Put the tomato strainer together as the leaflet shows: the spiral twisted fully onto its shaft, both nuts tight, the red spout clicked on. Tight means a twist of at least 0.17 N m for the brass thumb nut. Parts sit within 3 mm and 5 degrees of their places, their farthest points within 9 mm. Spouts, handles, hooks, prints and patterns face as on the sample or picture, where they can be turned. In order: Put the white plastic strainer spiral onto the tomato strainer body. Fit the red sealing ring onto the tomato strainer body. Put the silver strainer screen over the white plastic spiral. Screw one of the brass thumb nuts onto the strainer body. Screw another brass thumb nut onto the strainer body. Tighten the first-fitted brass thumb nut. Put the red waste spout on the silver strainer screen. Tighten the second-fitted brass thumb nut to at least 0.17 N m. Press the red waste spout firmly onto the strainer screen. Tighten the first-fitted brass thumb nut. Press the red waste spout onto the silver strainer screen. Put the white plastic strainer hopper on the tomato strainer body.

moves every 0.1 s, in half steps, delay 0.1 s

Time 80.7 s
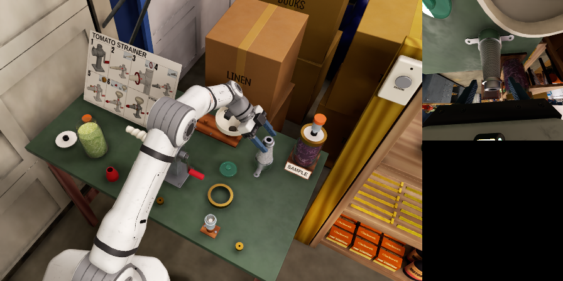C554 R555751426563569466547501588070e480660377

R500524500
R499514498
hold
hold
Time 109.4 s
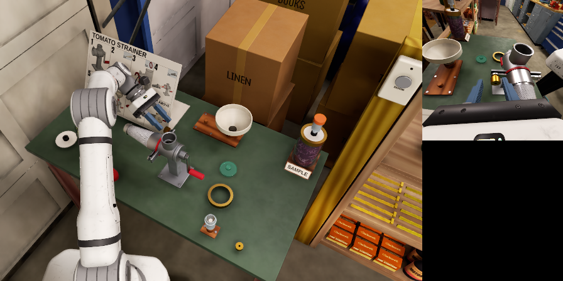C554 R464741440567556451454479414042e433662388

R571442492526504533500
R578456469526506536500
R581478445525508539500
R581496426522508538500
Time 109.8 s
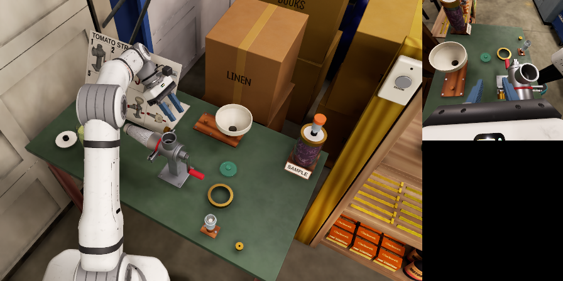C554 R477729439550577460455484412042e444647376

R575510413521510536500
R567518409522510534500
R563524407521510532500
R559530404521510532500
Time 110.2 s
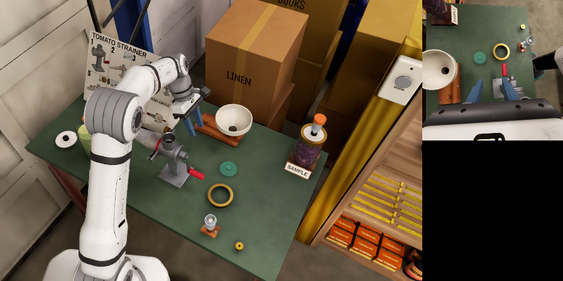C554 R494731422524593472453486413042e456634358

R557536404521510529500
R552540404522510526500
R550542404522512526500
R547544403520512527500
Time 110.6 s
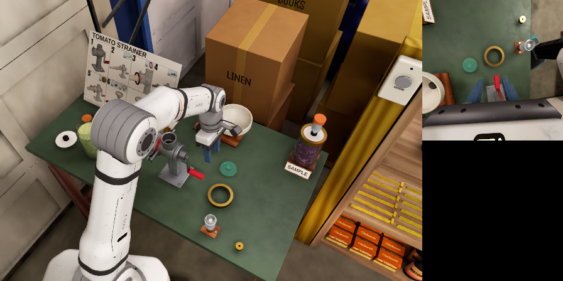C554 R506738401502599486450489414042e464628343

R544546402521510525500
R541550402521510522500
R540552403521512522500
R538552404521512522500
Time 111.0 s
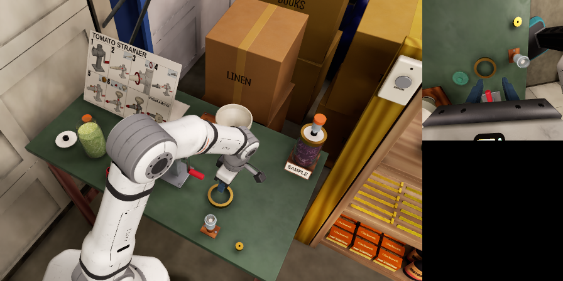C554 R515748381482598503444492417042e474627334

R535554403523512521500
R530554402523512521500
R527554406522510519500
R524552415521510517500
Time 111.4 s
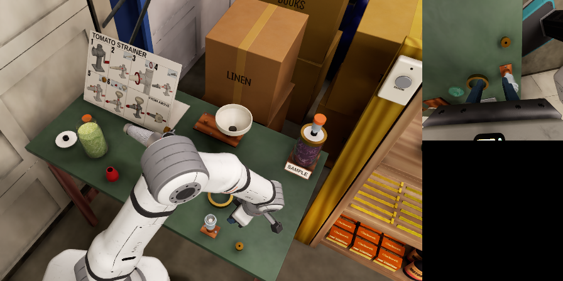C554 R523759360468592522437496422042e489632325

R517540434518508512500
R511524457510506508500
R504512481504502502500
hold
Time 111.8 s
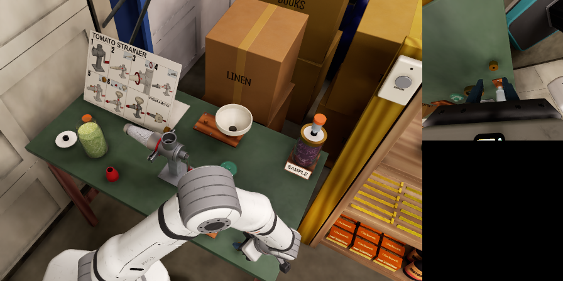C554 R527768346461585535433500426042e501639316

R500500500
hold
R500500500
R500508500
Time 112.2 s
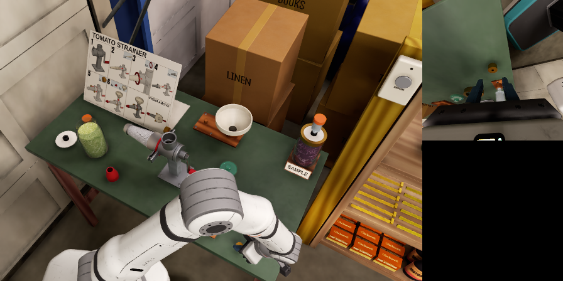C554 R527768345461585536433500426042e502639315

R499518498
R499530498
R499538498500502500500
R497538499
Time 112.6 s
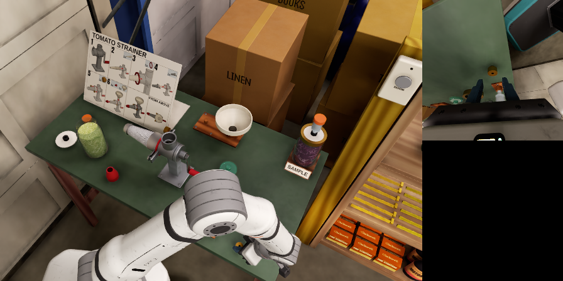C554 R527772345461585536433500426042e504641316

R499532498
R500522500
R500512500
R500504500
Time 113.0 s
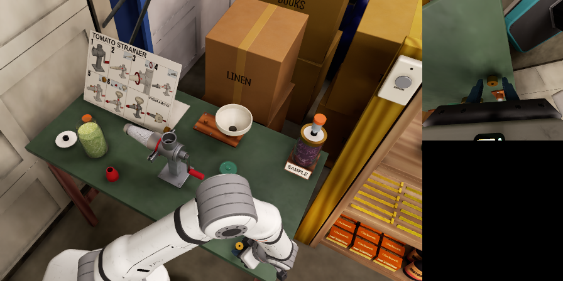C554 R526779345461585536432500427042e509645316

hold
R500500500500500500475
hold
hold
hold
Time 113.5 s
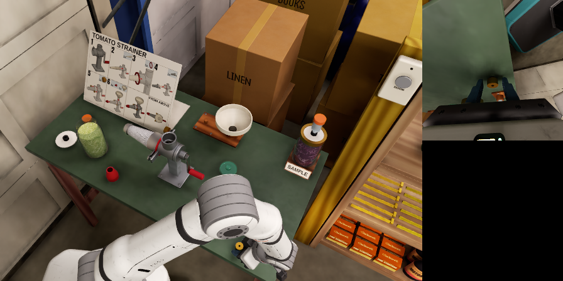C554 R526780345461585536432500427038e509646316

hold
hold
hold
hold
R500488500
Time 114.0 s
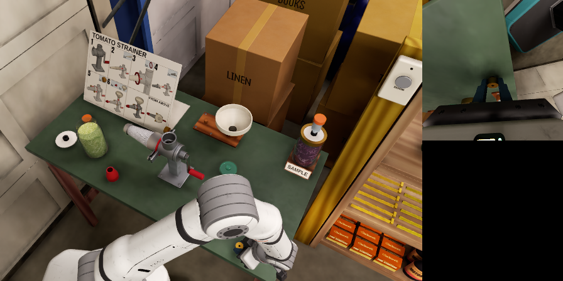C554 R526780345461585536432500427024e509646316

R498474501
R490450507495500496500
R481432515490498492500
R470416527484496486500
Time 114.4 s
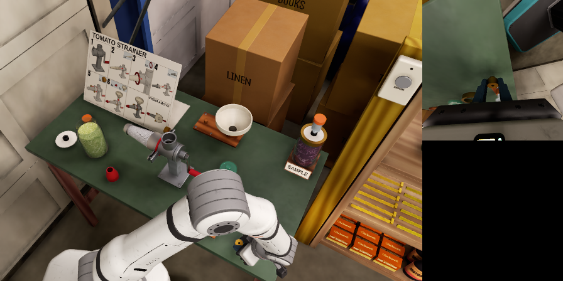C554 R525772346463586534432499427024e505641316

R458412534479496483500
R448412541477496479500
R439418546476496477500
R433430551478496476500
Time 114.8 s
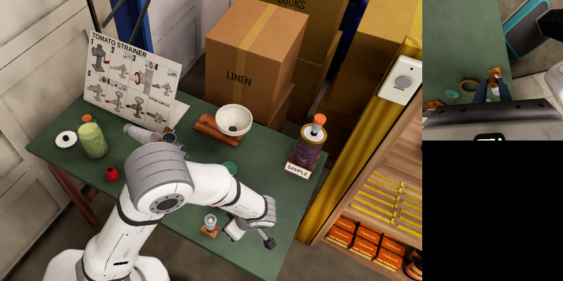C554 R516754353475595519434497425024e481627320

R423442554480496477500
R417450556481496479500
R414456558481496479500
R412464559481496479500
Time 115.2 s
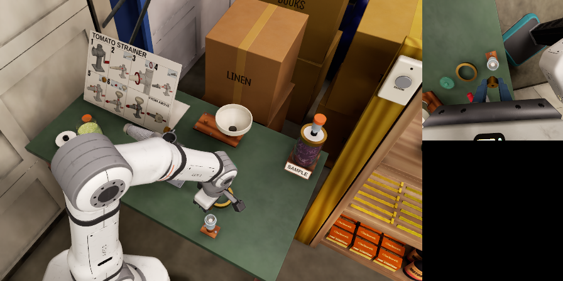C554 R499742365492600503436497423024e457619318

R409468559484496479500
R408472560486496478500
R405476559485496477500
R406480561485498474500
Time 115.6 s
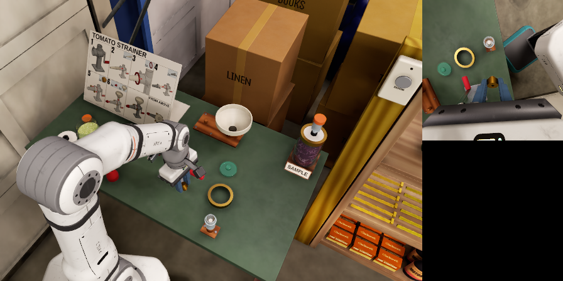C554 R480735377509599492439499421024e446617316

R406484561485498474500
R406486561485496474500
R405490564485496469500
R407496565487498465500
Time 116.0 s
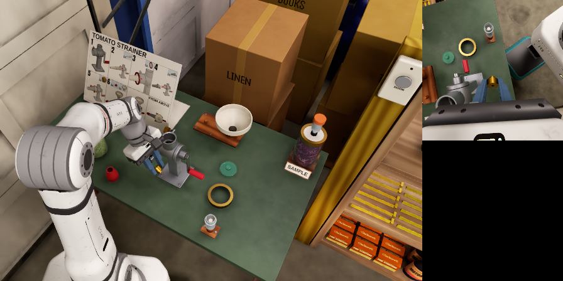C554 R460731390530594482442503419024e441619325

R412504567487498461500
R430516562484496458500
R452530558485496455500
R485548550486496452500
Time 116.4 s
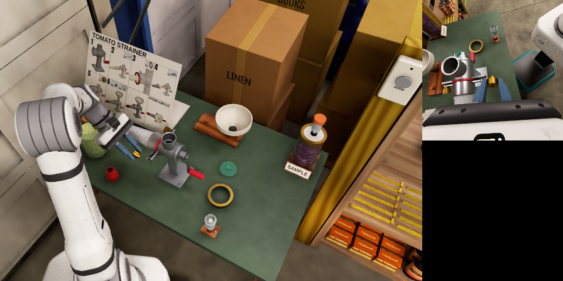C554 R443733403557578474446512417024e430626346

R512558540486498452500
R522550526488498463500
R519534514492498477500
R512516504497498488500
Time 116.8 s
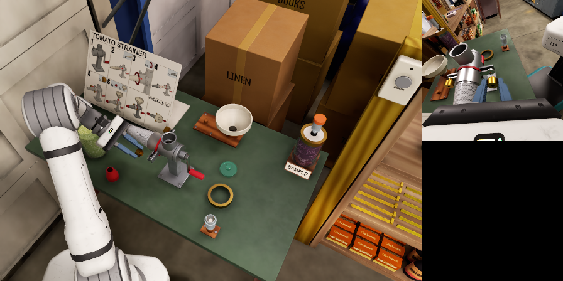C554 R445744411578555469452519414024e420641368

hold
hold
hold
hold
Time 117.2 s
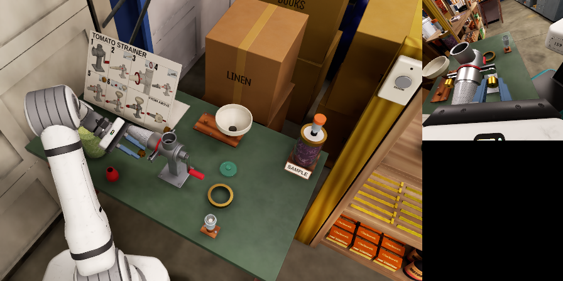C554 R446745411580552469454520414024e419644371

hold
R502498499
R505498497
R509500496
R511500495
R511500495
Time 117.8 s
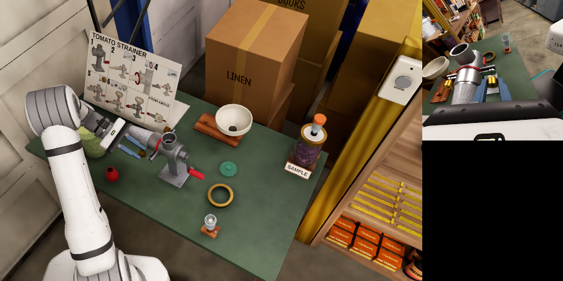C554 R447745411580552469453520414024e419644371

R512500492
R510498493
R508498495
R507500496
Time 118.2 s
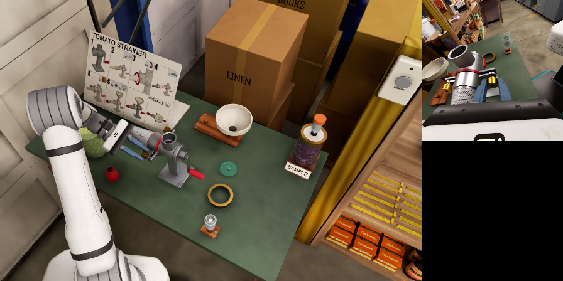C554 R449745409580552469454520414024e420643370

R503498498502500499500
hold
R505498497500500500500
hold
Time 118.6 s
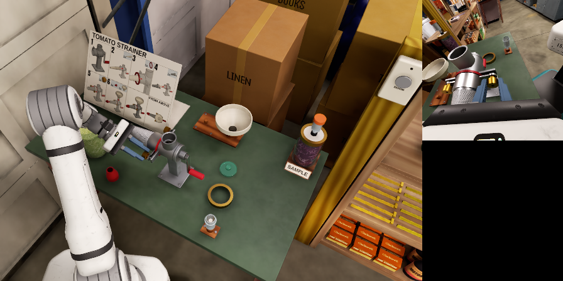C554 R450745409580552469453521414024e421643370

hold
R502498499
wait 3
R500500500
hold
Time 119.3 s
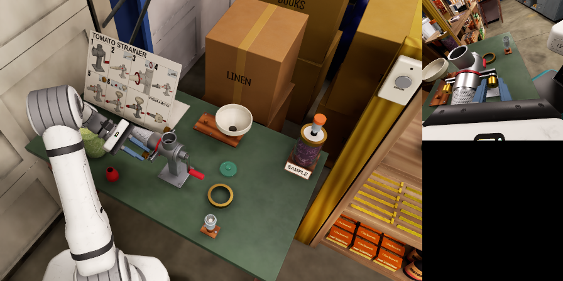C554 R450745409580552469453521414024e421643370

hold
hold
R500500500500500500510
R500500500500500500503
R502500499
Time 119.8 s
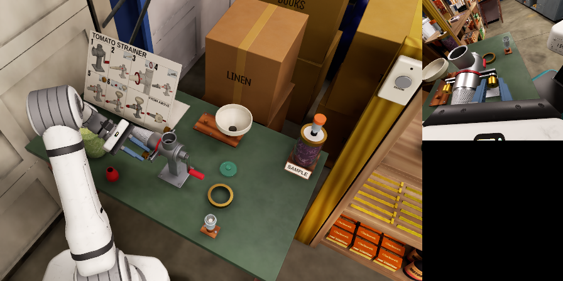C554 R450745409580552469453521414030e421643370

R506498498
R510502501
R508518505
R506532506
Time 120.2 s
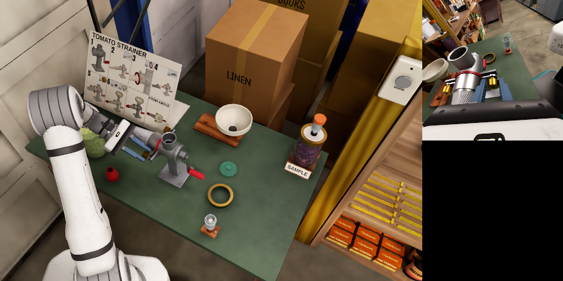C554 R450746409580552469453521414027e421643370

R504528502
R498506494500500500500
R494470487
R494448487
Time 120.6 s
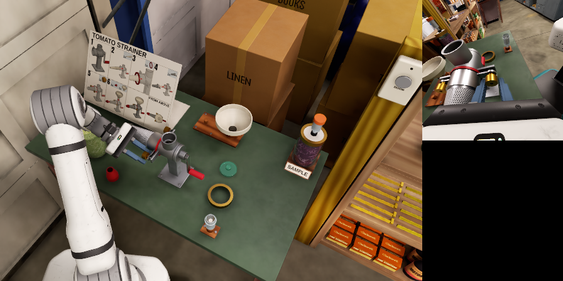C554 R451749409580552469453521414027e421645372

R496458493
R502488503
R506528513
R506552513
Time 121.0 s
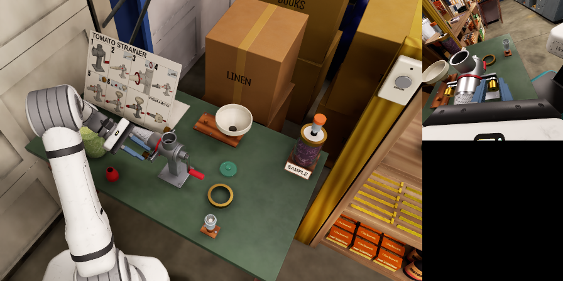C554 R451743409579552468453520414027e421641368

R503542505
R498512497
R494470487
R493448485
